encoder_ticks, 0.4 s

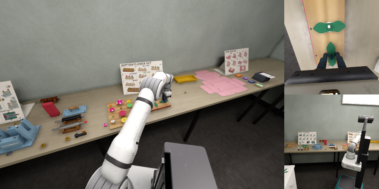R joints 109 58 59 0 63 -136, -167 -667 37, 0 1 -100, 46 -89 0, 30. Torso joints 442. Base. Head -82 39. Camera -66 65 684, 10 -77 -63, -99 -13 0
3286,2705,2721,2049,2770,501,30,442,0,0,2048,1110,2494

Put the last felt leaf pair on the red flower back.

3275,2658,2739,2049,2800,524,33,442,0,0,2048,1110,2494
